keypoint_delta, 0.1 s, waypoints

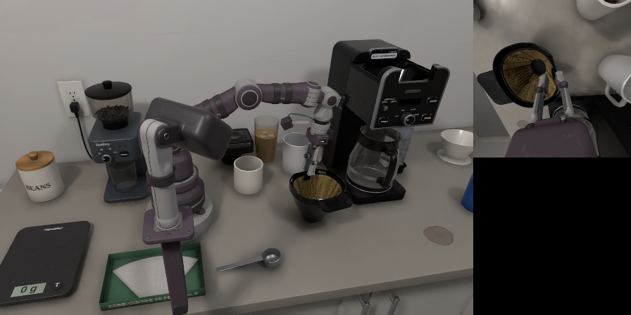R 187 474 712, -11 99 -4, -33 0 94, 15. Camera 601, 0 53 85, 100 0 0

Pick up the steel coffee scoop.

R480480470502500495498500505
